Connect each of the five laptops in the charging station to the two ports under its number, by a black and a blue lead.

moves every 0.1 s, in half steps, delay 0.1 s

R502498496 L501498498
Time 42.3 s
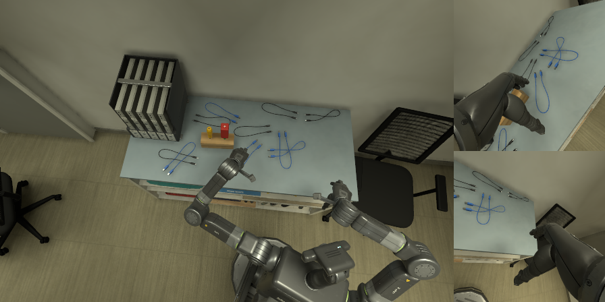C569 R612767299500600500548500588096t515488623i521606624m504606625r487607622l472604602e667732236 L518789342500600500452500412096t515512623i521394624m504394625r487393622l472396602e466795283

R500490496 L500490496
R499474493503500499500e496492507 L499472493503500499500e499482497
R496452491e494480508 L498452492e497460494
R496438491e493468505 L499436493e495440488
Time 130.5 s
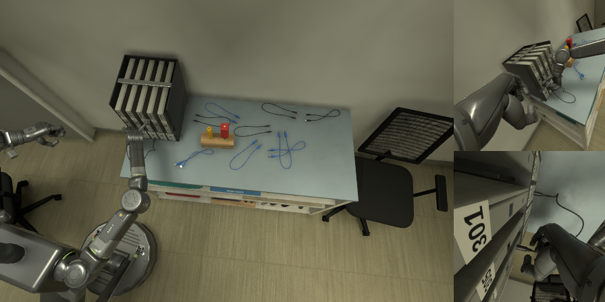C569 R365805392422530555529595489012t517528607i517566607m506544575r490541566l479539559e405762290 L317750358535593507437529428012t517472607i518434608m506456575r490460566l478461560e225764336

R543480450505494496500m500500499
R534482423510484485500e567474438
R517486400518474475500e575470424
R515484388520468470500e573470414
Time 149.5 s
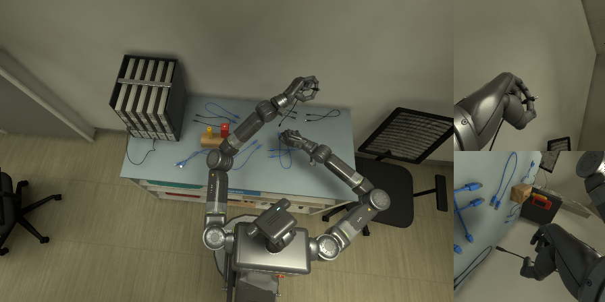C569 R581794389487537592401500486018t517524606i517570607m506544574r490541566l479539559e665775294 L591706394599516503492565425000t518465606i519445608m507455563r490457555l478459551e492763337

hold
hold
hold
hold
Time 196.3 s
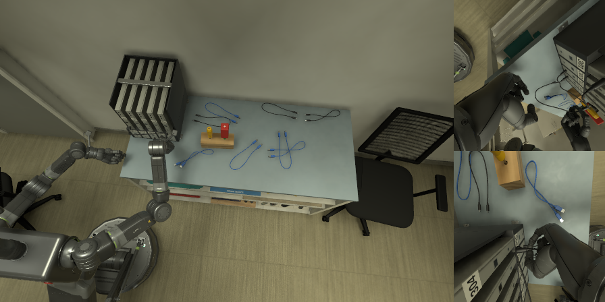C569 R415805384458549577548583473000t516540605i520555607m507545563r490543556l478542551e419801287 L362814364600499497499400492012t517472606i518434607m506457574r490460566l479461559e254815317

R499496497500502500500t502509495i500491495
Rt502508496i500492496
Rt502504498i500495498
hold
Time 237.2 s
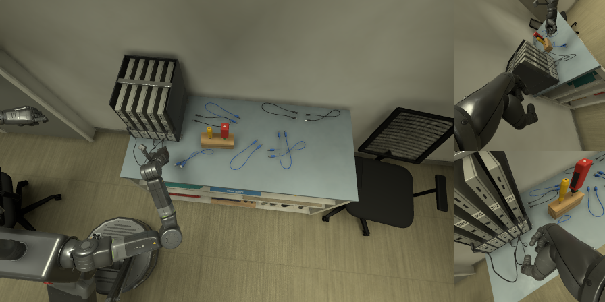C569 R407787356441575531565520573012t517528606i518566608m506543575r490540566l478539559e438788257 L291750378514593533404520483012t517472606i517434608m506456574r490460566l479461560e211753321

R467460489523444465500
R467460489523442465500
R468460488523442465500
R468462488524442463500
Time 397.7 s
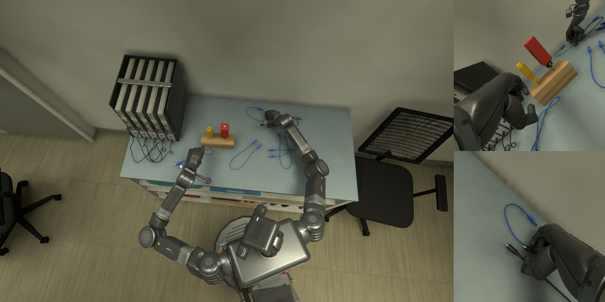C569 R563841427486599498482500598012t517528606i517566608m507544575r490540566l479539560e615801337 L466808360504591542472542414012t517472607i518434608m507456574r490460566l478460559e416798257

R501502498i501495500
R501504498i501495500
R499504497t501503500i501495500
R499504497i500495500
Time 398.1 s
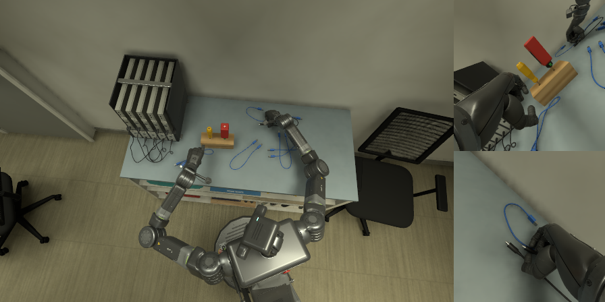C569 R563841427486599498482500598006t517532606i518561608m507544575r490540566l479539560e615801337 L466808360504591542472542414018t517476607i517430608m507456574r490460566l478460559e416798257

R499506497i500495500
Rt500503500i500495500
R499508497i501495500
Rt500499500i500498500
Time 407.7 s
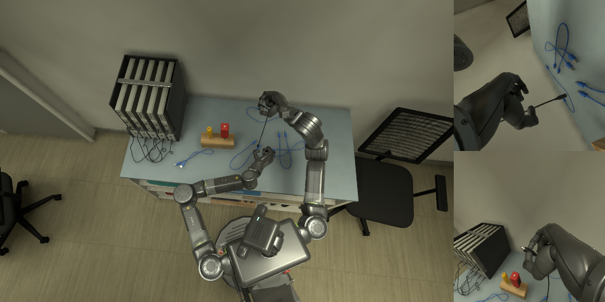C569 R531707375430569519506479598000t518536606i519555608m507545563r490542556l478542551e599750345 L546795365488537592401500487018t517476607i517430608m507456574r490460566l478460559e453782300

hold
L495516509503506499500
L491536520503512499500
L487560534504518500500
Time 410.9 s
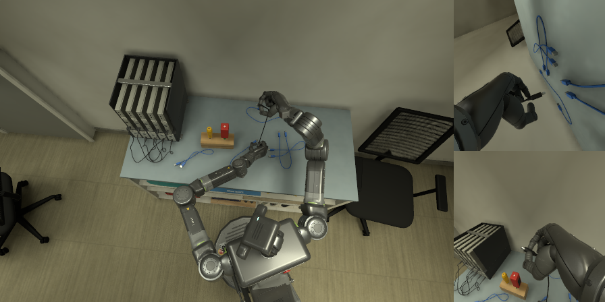C569 R531707375430569519506479598000t518536606i519555608m507545563r490542556l478542551e599750345 L544812381504535593400500504004t517468607i519442608m507456574r490460566l478460559e451787298

Lt500496500i500505500
Lt500497500i500505500
Lt500497499i501505499
Lt500500498i500502498r500500499
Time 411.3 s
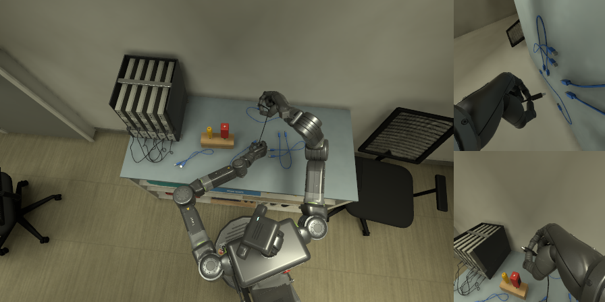C569 R531707375430569519506479598000t518536606i519555608m507545563r490542556l478542551e599750345 L544812381504535593400500504000t517465607i519447609m507456574r490460566l478460559e451787298

Lt501494496i502506496m500500498r500500497l501500498
Lt501490495i502510494m500500497
Lt501489495i502510494m500500497r500500497l501500497
Lm500500497r500500497
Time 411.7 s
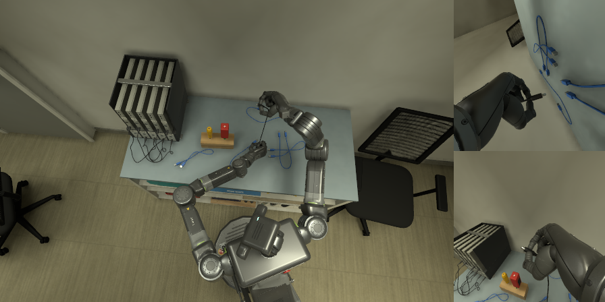C569 R531707375430569519506479598000t518536606i519555608m507545563r490542556l478542551e599750345 L544812381504535593400500504000t517463605i520450607m507456572r490460564l479460558e451787298

Lt502490495i502510494m500500497l501500498
Lm500500497r500500497l500500498
Lt501489495m500500497l500500498
Lm500500497r500499497l500500498
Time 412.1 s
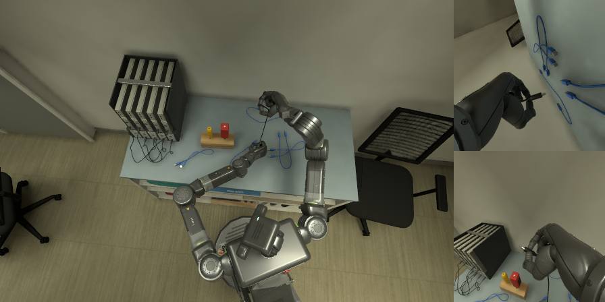C569 R531707375430569519506479598000t518536606i519555608m507545563r490542556l478542551e599750345 L544812381504535593400500504000t518463605i519450607m507456568r490460561l479460555e451787298

Lt501491496i502508495m500500499r500500499
Lt501500500i500497498m500500502r500500502l501500502
Lt500509501i498485500m500502504r500500504l500500503
Lt499513502i497481501m499500507r500500504l500501503
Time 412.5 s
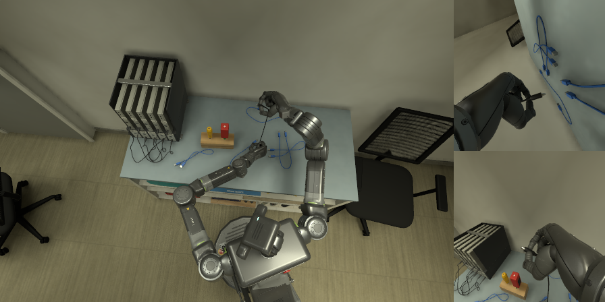C569 R531707375430569519506479598000t518536606i519555608m507545563r490542556l478542551e599750345 L544812381504535593400500504000t518463605i519448606m507456568r490460561l479460555e451787298

Lt499512501i498483502l500500502
Li499492501r500500502l500500502
Lt500503500r500500502
Lm500500501r500500502l500500502
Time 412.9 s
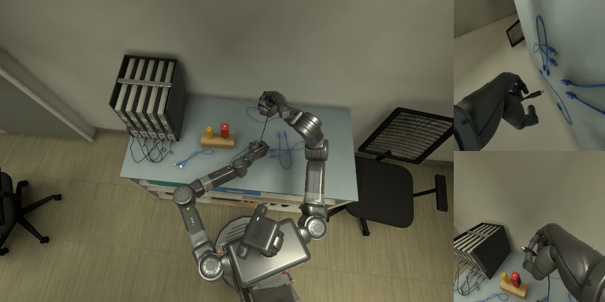C569 R531707375430569519506479598000t518536606i519555608m507545563r490542556l478542551e599750345 L544812381504535593400500504018t517475606i517430608m506456574r490460564l478461558e451787298

hold
Lr500500501
hold
hold
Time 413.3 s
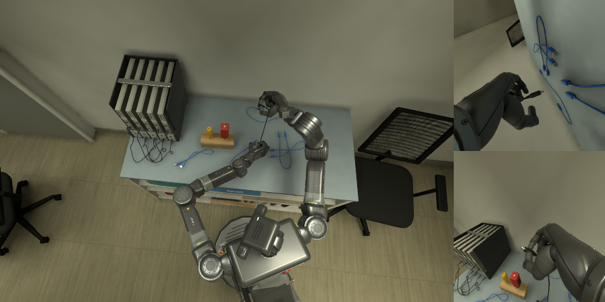C569 R531707375430569519506479598000t518536606i519555608m507545563r490542556l478542551e599750345 L544812381504535593400500504019t517476607i517430608m506456574r490460566l478461559e451787298

L498498495
L498498490
L499498486
L499496481
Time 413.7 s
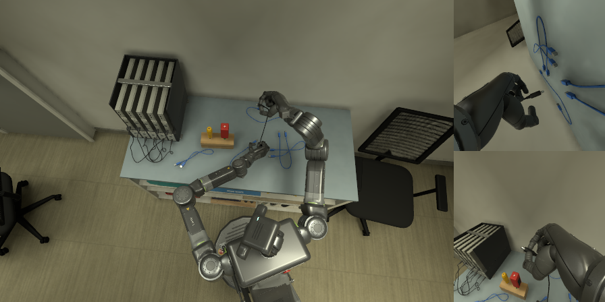C569 R531707375430569519506479598000t518536606i519555608m507545563r490542556l478542551e599750345 L544812380504535593400500504019t517476607i517430608m506456574r490460566l478461559e451788298

L498496478
L498498478
L499498481
L500498484
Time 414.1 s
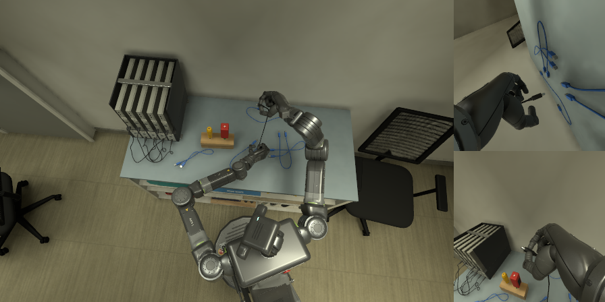C569 R531707375430569519505479598000t518536606i519555608m507545563r490542556l478542551e599750345 L544812376504535593400500504019t517476607i517430608m506456574r490460566l478461559e449789297

L499496486
hold
hold
hold
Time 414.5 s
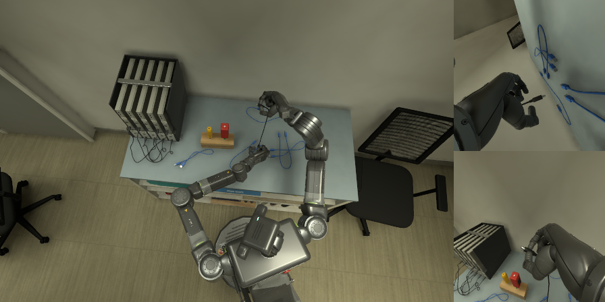C569 R531707375430569519505479598000t518536606i519555608m507545563r490542556l478542551e599750345 L544812375504535593400500504019t517476607i517430608m506456574r490460566l478461559e449789296

L502498508
L504496518
L504494522503500499500
L501494519
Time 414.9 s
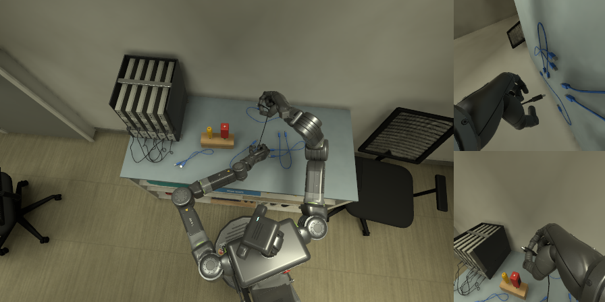C569 R531707375430569519506479598000t518536606i519555608m507545563r490542556l478542551e599750345 L545812378504535594400500504019t517476607i517430608m506456574r490460566l478461559e450789298

L502496510
hold
L500498500
hold
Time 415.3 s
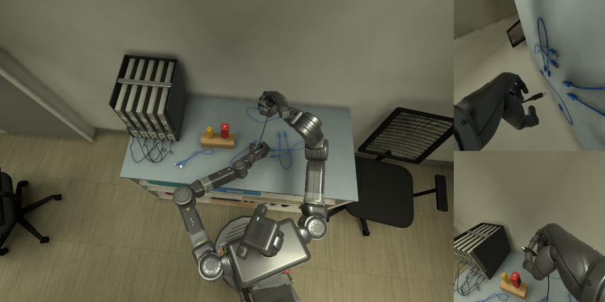C569 R531707375430569519506479598000t518536606i519555608m507545563r490542556l478542551e599750345 L545811379504534594400500504019t517476607i517430608m506456574r490460566l478461559e451788298

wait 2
Lt500497500i500503500
Lt500495500i500505500
hold
Li501505500
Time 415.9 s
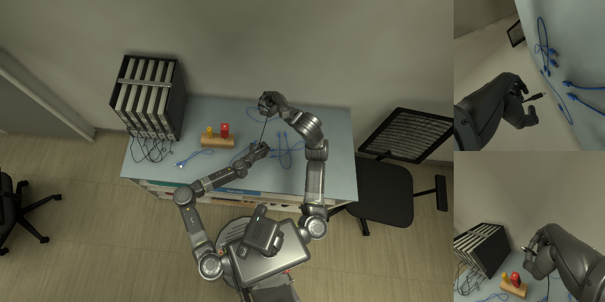C569 R531707375430569519506479598000t518536606i519555608m507545563r490542556l478542551e599750345 L545811379504534594400500504013t517473607i517433608m506456574r490460566l478461559e451788298

Li501505500
Lt501499500i501505500
Lt500498500i500505500
Lt500497500i500505500
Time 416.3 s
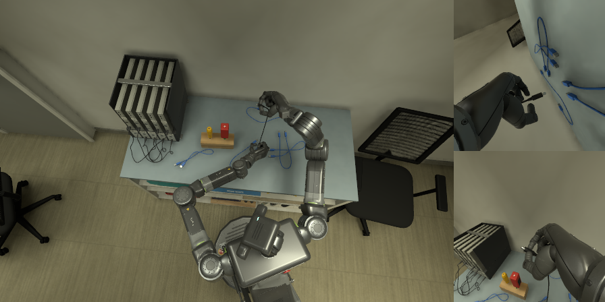C569 R531707375430569519505479598000t518536606i519555608m507545563r490542556l478542551e599750345 L545811379504534594400500504009t518471607i518438608m506456574r490460566l478461559e451788298

Lt500496500i501506500
Lt500496500i501506500
Lt500496500i501506500
Li500505499
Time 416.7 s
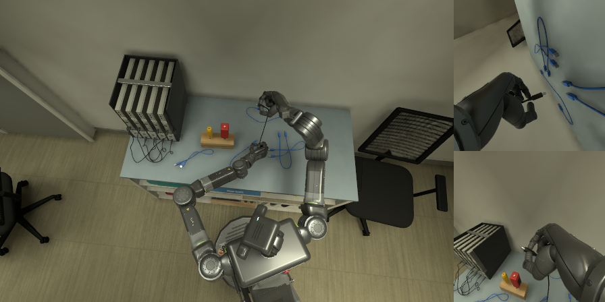C569 R531707375430569519505479598000t518536606i519555608m507545563r490542556l478542551e599750345 L545811379504534594400500504001t518467607i519445609m506456574r490460566l478461559e451788298

Lt500497499
Lt500499498i500503498
Lt501494496i502507495m500500498r500500498l501500498
Lt501490494i502511493m500500497r500500497
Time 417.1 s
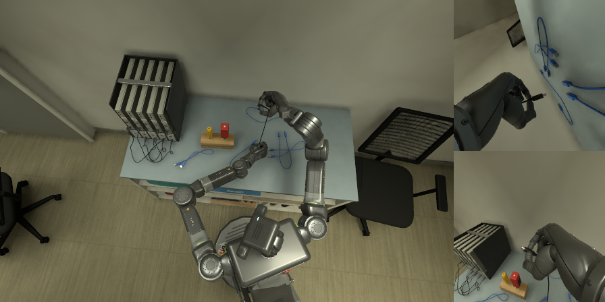C569 R531707375430569519506479598000t518536606i519555608m507545563r490542556l478542551e599750345 L545811379504534594400500504000t517465606i519447608m506456574r490460566l478461559e451788298

Lt501489494i502512493m500500497l501499497
Lt501489495m500500497r500500497
Lm500500497r500500497l501500498
Lm500500497r500500497l500500498
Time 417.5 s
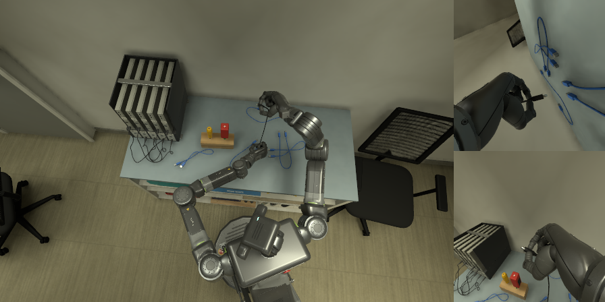C569 R531707375430569519506479598000t518536606i519555608m507545563r490542556l478542551e599750345 L545811379504534594400500504000t518464605i520449607m506456570r490460562l479460556e451788298

Li502511493m500500497r500500497l500500498
hold
R505506498 L501492494495496497500t501488494m500500497r500499497l500499498
R521524502499500502500 L501486489483490493500
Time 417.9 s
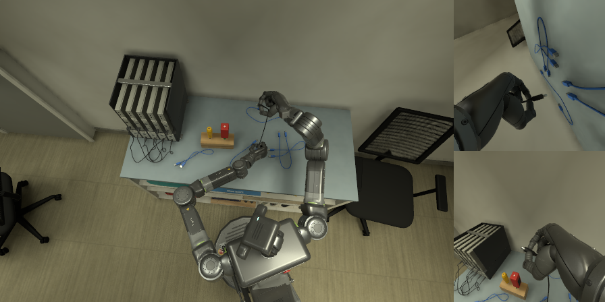C569 R531707375430569519506479598000t518536606i519555608m507545563r490542556l478542551e599750345 L545812379504534594400500504000t518464606i519449607m506456567r490460559l479460554e451788298

R543550509498498504500 L502478483472484489500m500500497l500499498
R564574516495498504500 L502476479461478488500r500499498l500499498e508450515
R574592519495498504500 L502474476455476487500e512446516
R576600520495498504500 L502472476453474486500m500499499r499499499e515450515
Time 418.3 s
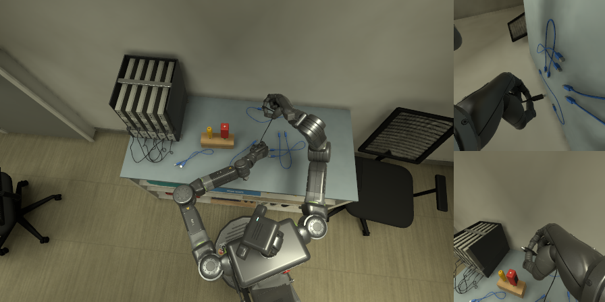C569 R542721378428567517505481598000t518536606i519555608m507545563r490542556l478542551e610764345 L545809376495556583401507489000t518464606i519449607m506456564r490459556l478458551e453781301

R570606517495498504500 L501470478454474484500e517458511
R562610515495498504500 L499472477454474484500r499498500
R552616512494498506500 L498472478454474484500
R544620510494496506500 L498474478453476486500
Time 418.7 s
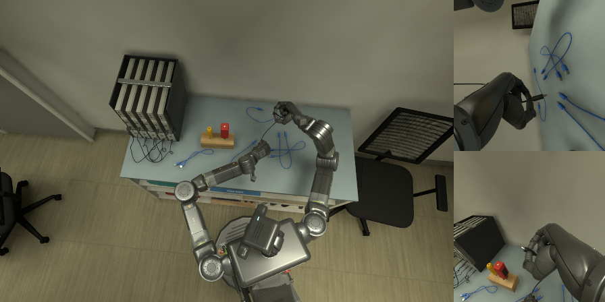C569 R553739381426565515505483598000t518536606i519555608m507545563r490542556l478542551e626784338 L545805371490576564405511472000t518464606i519449607m506455563r490457556l478458551e456773303

R538624509494496506500 L497474480453474486500
R535624507494496506500 L500474479453476486500
R532624499498492499500 L497474480452474483500
R531622485503482490500 L495474479452472483500
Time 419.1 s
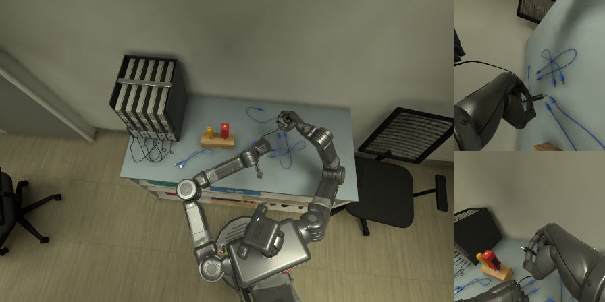C569 R562766383423562510502487599000t518536606i519555608m507545563r490542556l478542551e638801324 L545801366491595531413507452000t518464606i519449607m506455563r490457556l478458551e460770304

R530608466510470476500 L471466482458468480500
R526586451518458466500 L435458486469462477500e457486484
R499554447511458467500 L396448492484456475500
R453524457492468480500e487488525 L373444496497452476500
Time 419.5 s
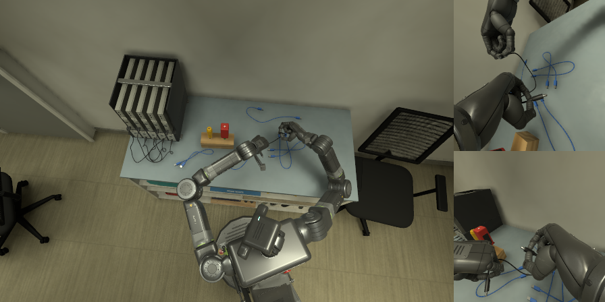C569 R567784375434575499476481595000t518536606i519555608m507545563r490542556l478542551e646807313 L535794363501600508428506431000t518464606i519449607m506455563r489457556l478458551e453767301

R415496477470486497500e450486564 L362444499503452477500
R394476502453508516500e420492582 L359444502506452476500
R391462521447524526500 L359442502508452477500
R392458528445532532500 L362444499508452477500
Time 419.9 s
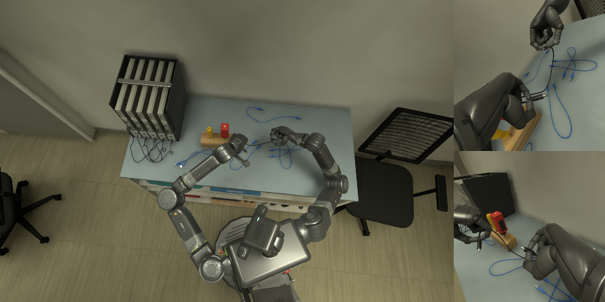C569 R551782373431570482474500597000t518536606i519555608m507545563r490542556l478542551e633805326 L512784363512598513452517414000t518464606i519449607m506455563r490457556l478458551e433767289

R396456528446534533500 L365444498508452477500
R396458528448534533500 L365444498507454479500e438494433
R405464524453530529500 L380452499508460481500
R424470519463524523500 L408462498506468485500
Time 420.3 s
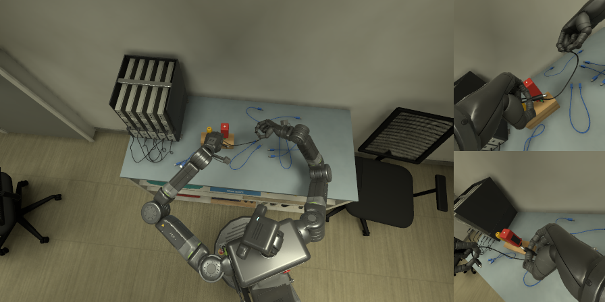C569 R528773380413544478493534594000t518536606i519555608m507545563r490542556l478542551e614804336 L484773364521595524487527405000t518464606i519449607m506455563r489457556l478458551e421767277

R453480511476516515500 L445476498503480490500
R481488506489510508500 L474486498
hold
hold
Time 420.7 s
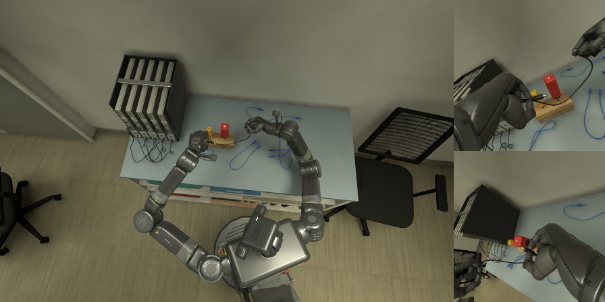C569 R522770382409535480498544590000t518536606i519555608m507545563r490542556l478542551e608803338 L477770364523593527497529404000t518464606i519449607m506455563r490457556l478458551e418767273

hold
hold
hold
L503498499
hold
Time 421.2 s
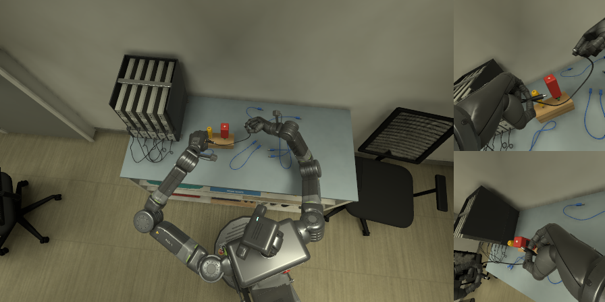C569 R522770382409535480498544590000t518536606i519555608m507545563r490542556l478542551e608803338 L477770364523593527497529404000t518464606i519449607m506455563r489457556l478458551e419767273

hold
hold
R499498497
B499506495
B498516487
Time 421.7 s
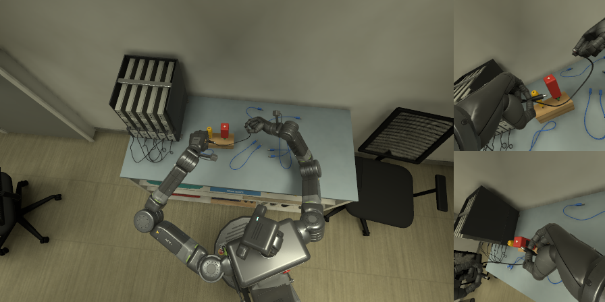C569 R522771381408535481498544590000t518536606i519555608m507545563r490542556l478542551e608803338 L477770365523593527496529404000t518464606i519449607m506455563r489457556l478458551e418767274

B497528477
B496539469
B495549461
B495557454
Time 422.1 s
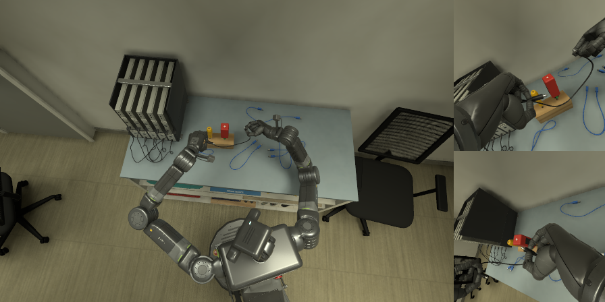C569 R521770375407535490507544590000t518536606i519555608m507545563r490542556l478542551e603803325 L474770362526593525487529405000t518464606i519449607m506455563r490457556l478458551e408767277

B495562449
B495567446
B494568445
B494569445
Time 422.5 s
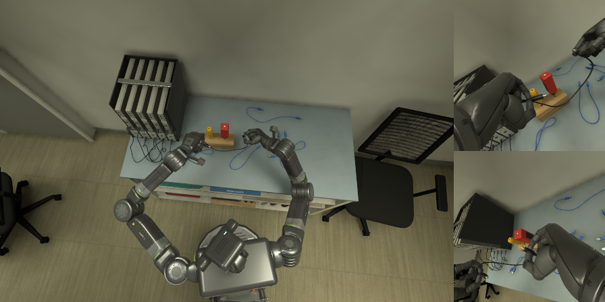C569 R518770367406535503519544588000t518536606i519555608m507545563r490542556l478542551e591803304 L471770361529593521474529408000t518464606i519449607m506455563r489457556l478458551e392767286

B495565447
L501498498 B495560451
B496554456
B496546463
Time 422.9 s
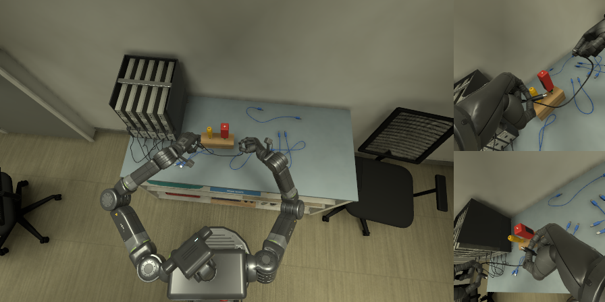C569 R513770358408535517533544584000t518536606i519555608m507545563r490542556l478542551e578803286 L465770359532593516460529413000t518464606i519449607m506455563r489457556l478458551e378767297

B497536471
B497525479
B498513489
hold
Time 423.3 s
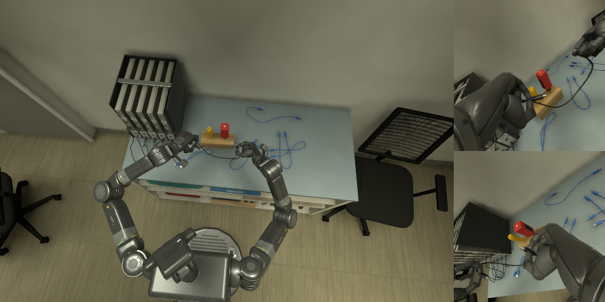C569 R511770355409535522537544582000t518536606i519555608m507545563r490542556l478542551e571803278 L463770359533593514455529415000t518464606i519449607m506455563r490457556l478458551e372767303

hold
hold
hold
hold
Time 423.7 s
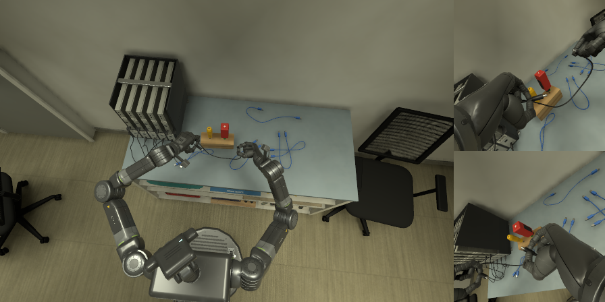C569 R512770355409535522537544582000t518536606i519555608m507545563r490542556l478542551e571803278 L464770359533593514455529415000t518464606i519449607m506455563r490457556l478458551e372767303

hold
hold
hold
R480510499498500504500 L478506502497488496500
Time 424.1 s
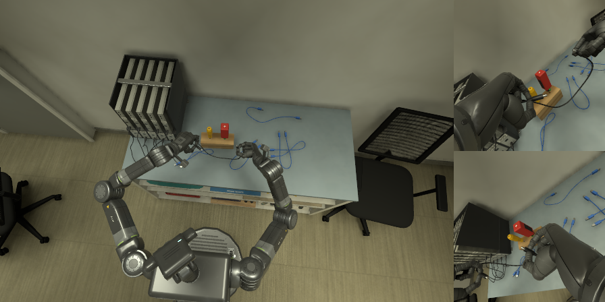C569 R512770355409535522537544582000t518536606i519555608m507545563r490542556l478542551e571803278 L464770359533593514455529415000t518464606i519449607m506455563r489457556l478458551e372767303

R456524497494500508500 L454518505493474492500
R420542496489500512500 L420532509487458486500
R400552496486500518500 L402540513484448483500
R385564495484498521500 L390544514482440479500
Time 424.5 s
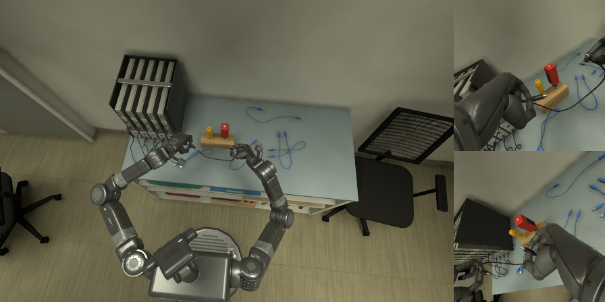C569 R499777355407530520533551579000t518536606i519555608m507545563r490542556l478542551e564809280 L451776361536592516479525405000t518464606i519449607m506455563r489457556l478458551e364771298

R380568495484500521500 L390546516482438479500
R380570495482500520500 L390546514482438479500e451516456
R380568495482500520500 L392546515482438479500e456512459
R380570495482498522500 L390546514482438479500
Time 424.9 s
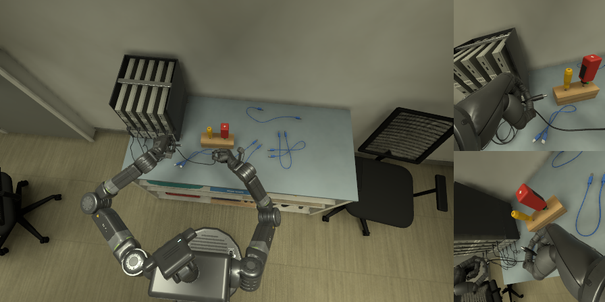C569 R476790354403519517525564573000t518536606i519555608m507545563r490542556l478542551e551819280 L431785365542588521522513403000t518464606i519449607m506455563r489457556l478458551e354775289

R378570494483500523500e441534496 L391548517481438481500
R380568495483500523500e464512499 L391546517481438481500
R383566494484500521500e484494509 L394546516483438482500
R387566494484500521500e478490516 L395544514483438482500
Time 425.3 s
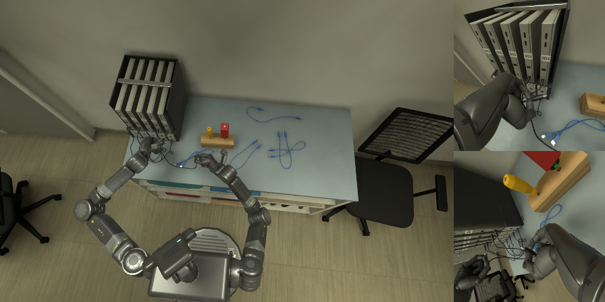C569 R450805353401504515513576564000t518536606i519555608m507545563r490542556l478542551e542823280 L407795369544585530563494423000t518464606i519449607m506455563r490457556l478458551e349777282

R392564494483500518500e459502512 L393546513481438481500
R415552498487500516500e449510502 L395544514482438479500
R438536497492500511500 L395546514482438479500
R470518497 L395544514483438482500
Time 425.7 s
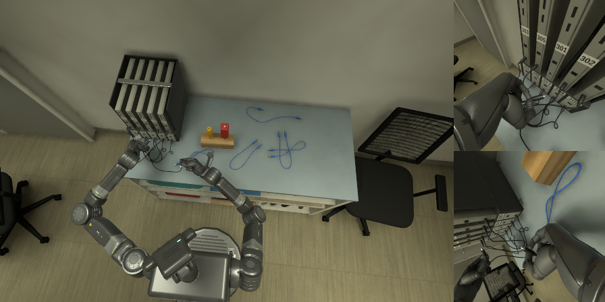C569 R435814353401497514506581558000t518536606i519555608m507545563r490542556l478542551e534824281 L389803372542583536585478451000t518464606i519449607m506455563r489457556l478458551e346779279

L397546515483440482500
L409550517484446483500
L422558519486452484500
L448568522490466490500
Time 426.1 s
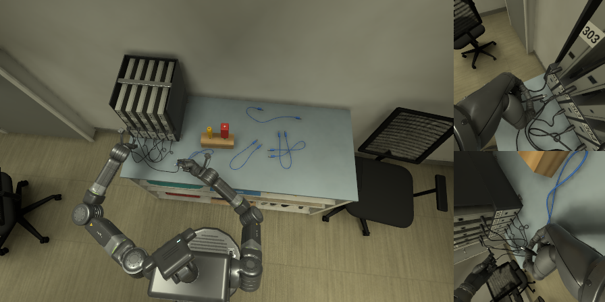C569 R433815353401496515505582558000t518536606i519555608m507545563r490542556l478542551e533825280 L370813376538582542592463488000t518464606i519449607m506455563r489457556l478458551e347781280

L470574522494480494500
L492578523498492499500e517522516
L499576522
L503570524
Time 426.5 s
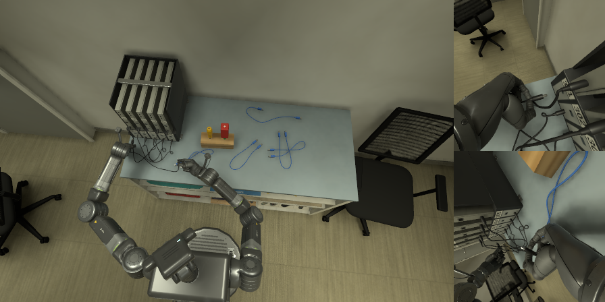C569 R433815353401496515505582558000t518536606i519555608m507545563r490542556l478542551e533825280 L366830381537583543592461497000t518464606i519449607m506455563r489457556l478458551e350785283

L503562524
L506542523
L505524521
L504506514
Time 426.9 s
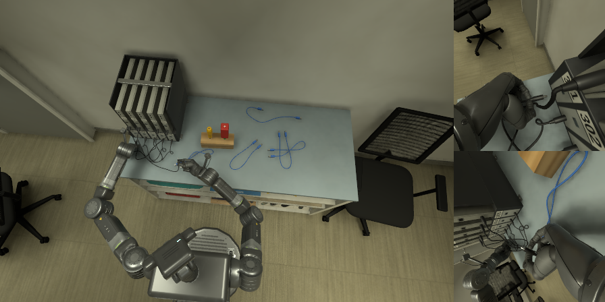C569 R433815353401496515505582558000t518536606i519555608m507545563r490542556l478542551e533825280 L367838385537583543592461497000t518464606i519449607m506455563r489457556l478458551e355789286

hold
hold
hold
hold
